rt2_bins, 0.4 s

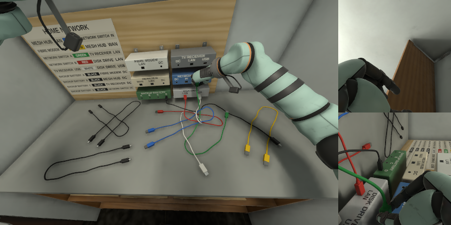R 692 52 151, 65 16 -74, -21 98 2, 1, tips 18 29 104, 14 49 106, 5 38 53. L 502 181 502, 97 -13 21, 21 88 -42, 16, tips 13 -19 104, 13 -59 105, 5 -36 62. Base. Head 17 27. Camera 240 27 416, 67 25 -70, 27 -96 -9

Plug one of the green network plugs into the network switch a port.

0 132 128 127 128 128 128 255 131 128 128 128 129 129 128 128 128 129 128 128 128 128 128 204 128 128 128 128 128 128 128 128 128 128 128 128 128 128
